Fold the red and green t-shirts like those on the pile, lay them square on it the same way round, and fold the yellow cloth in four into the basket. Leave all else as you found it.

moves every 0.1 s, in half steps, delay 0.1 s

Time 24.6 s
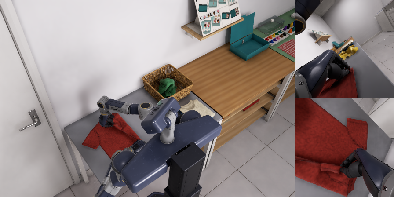C546 R435884559547582532432557454000t515539625i521550626m505550625r488547622l472549609e497814529 L497885507545582535435557450000t514462625i522449626m502451625r487453622l472451609e432861406

R502492496t501501498i500507500m499511500r499516501l498516501 L498492498t502498498i500492501m502489500r498484501l498484501
R500488494t501484500i500519500m500520501r500523500l499522500 L496488496t501515500i500481500m501482500r500475501l500477500
R498488492t501480501i500518500m500516501r500518500l501516500 L496486494t501517500i500479500m501480500r501484499l501484499
R496488492498500502500t500483501i500516499m500512500r501510499l501508499 L494484492i500483499m501486500r501490498l501492499
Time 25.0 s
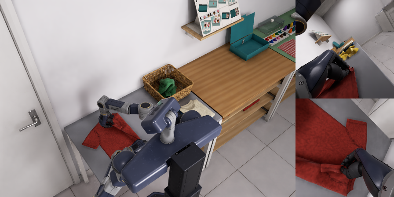C546 R435882559547582532432557454017t515532624i521563626m504565625r487566622l471568610e496813528 L497883507545582535435557450017t515469624i521439627m503437625r486432623l471432610e431860405

R498486492496500504500t500493500i500506499m500505500l501505499 L492484492t500506500i500492499m501494500l501495499
R502486492496500506500t500499500 L492486494t500501500r500498500
R508486494496502508500 L494486494l501498500
R510484494496502508500 L494484494498500502500
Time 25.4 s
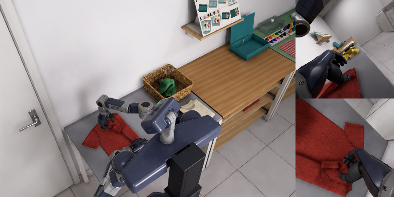C546 R433880557545585530430553453037t515521624i521573625m504572625r488572622l472574609e500813534 L494880505545582535435557450037t515479625i521427625m504427625r487427622l472425609e429859404

R508484494494502508500 L492484492496498504500
R506484494494502508500 L492486492496498504500
R508482494496502508500 L492484494496498506500
R508482494496504508500 L494484494494496508500
